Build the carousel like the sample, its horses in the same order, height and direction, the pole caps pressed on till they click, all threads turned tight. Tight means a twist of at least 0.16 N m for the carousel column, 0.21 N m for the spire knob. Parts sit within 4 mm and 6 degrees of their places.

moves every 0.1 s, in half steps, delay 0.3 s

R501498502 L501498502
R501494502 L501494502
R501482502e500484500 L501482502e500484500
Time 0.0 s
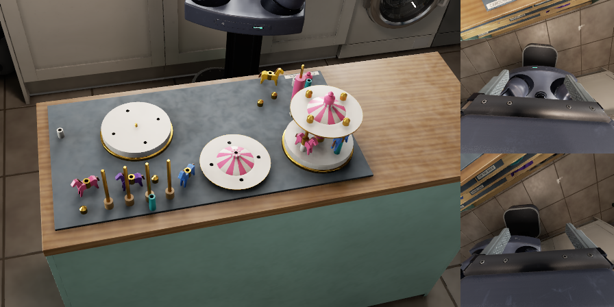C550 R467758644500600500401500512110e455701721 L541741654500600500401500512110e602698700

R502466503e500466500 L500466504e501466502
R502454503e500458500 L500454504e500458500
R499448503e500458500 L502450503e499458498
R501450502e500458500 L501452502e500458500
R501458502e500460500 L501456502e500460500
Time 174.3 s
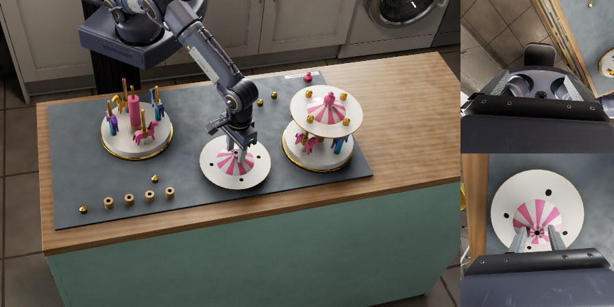C550 R521808506500600500440500580034e470712553 L519717648500600500457500410110e494674721

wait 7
R498488501
R498476501
R499458503
R498440504e484478508
R490424506
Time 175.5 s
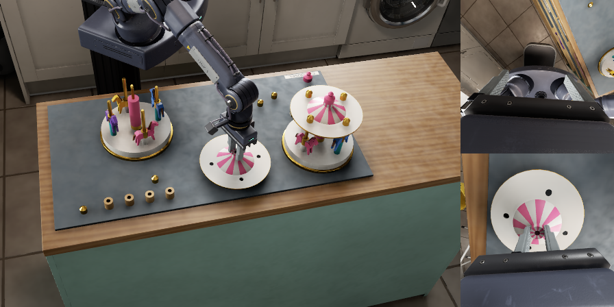C550 R521807506500600500440500580025e470712553 L519717648500600500457500410110e494674721

R476414510500498500500
R455408518500496500500
R436408525500494500500
R418408531500492500500
R406410534501492502500
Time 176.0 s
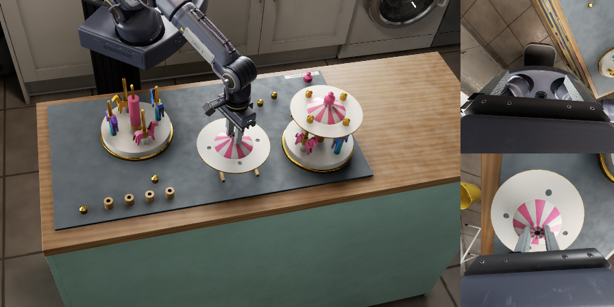C550 R518788507501600500439501579025e464704557 L518717648500600500457500410110e494674721

R401416537501492502500
R403428536500490500500
R401446537500490500500
R403464536501492502500
R401480537501492502500
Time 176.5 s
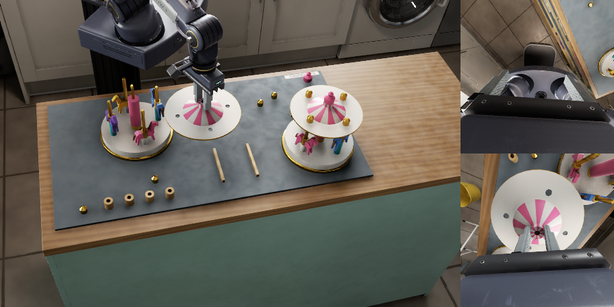C550 R495765516501600499433501575025e445686570 L518717648500600500457500410110e494674721

R399492538501490502500
R401496537501490502500
R405496537500492500500
R415498533500492500500
R428498528500494500500
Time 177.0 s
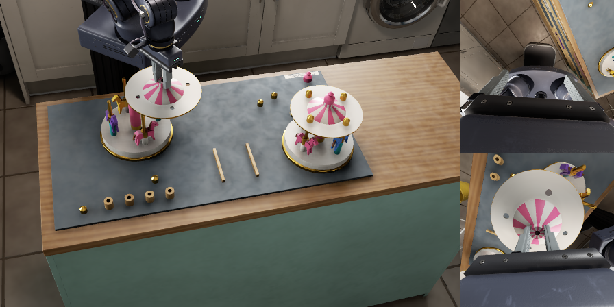C550 R468758525500600500427500568025e427678586 L518717648500600500457500410110e494674721

R450500519501496502500
R470500512
hold
R495498503
hold
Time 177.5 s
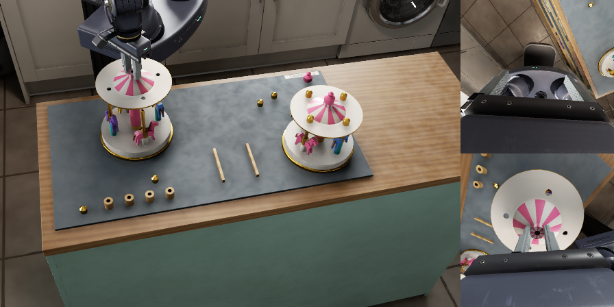C550 R449759532500600500423500564025e418676599 L518717648500600500457500410110e494674721

hold
R499500503
R499502503500498500500
R499504503
R501506502
R499506503
R499508503
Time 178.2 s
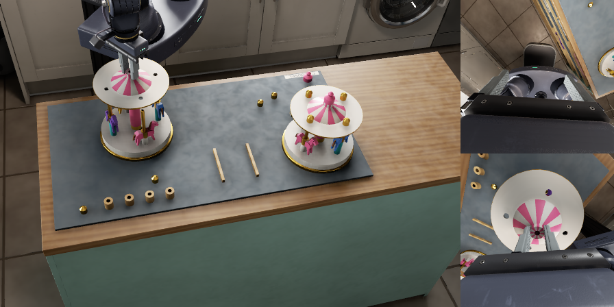C550 R448759532500600500423500564025e417675600 L518717648500600500457500410110e494674721

R498508501
R498508501
R499508503
R499508503
R499508503
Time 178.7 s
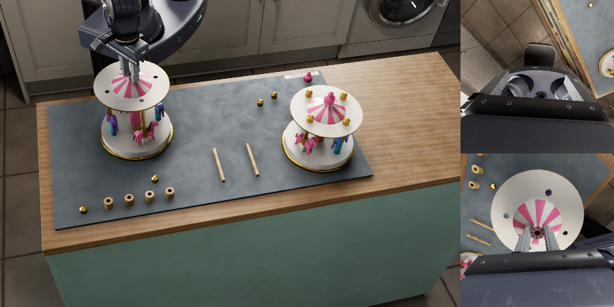C550 R448762532500600500423500563025e418676599 L518717648500600500457500410110e494674721

R499508503
R499508503
R499508503
R499508503
R498508501
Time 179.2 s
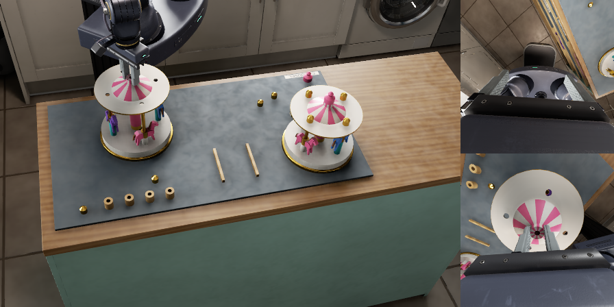C550 R448765532500600500423500563025e419676598 L518717648500600500457500410110e494674721

R498508501
R499508503
R499508503
R499508503
R499508503
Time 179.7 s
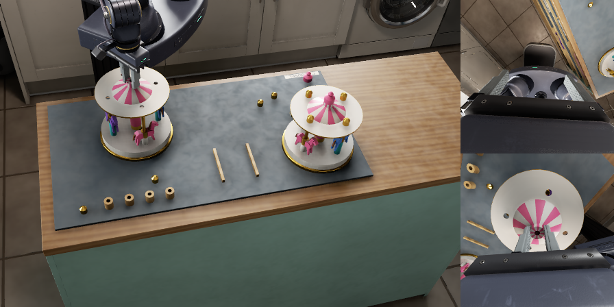C550 R448768532500600500423500563025e419676597 L518717648500600500457500410110e494674721

R499508503
R498508501
R498508501
R499508503
R499506503
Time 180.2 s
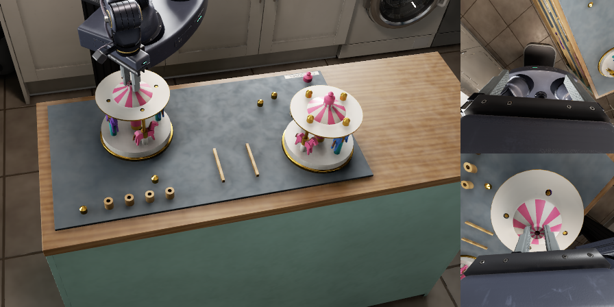C550 R448770532500600500423500563025e420676596 L518717648500600500457500410110e494674721

R499506503
R499506503
R499504503
hold
hold
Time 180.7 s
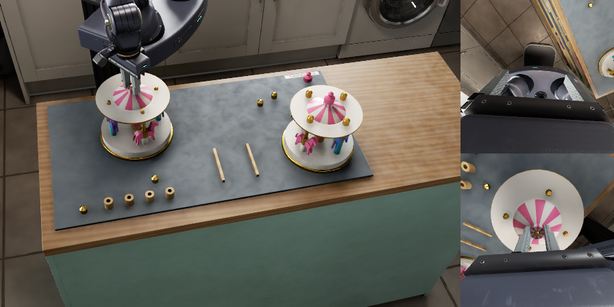C550 R448773532500600500423500563025e421676595 L518717648500600500457500410110e494674721

hold
R498498501498498501517
hold
hold
hold
hold
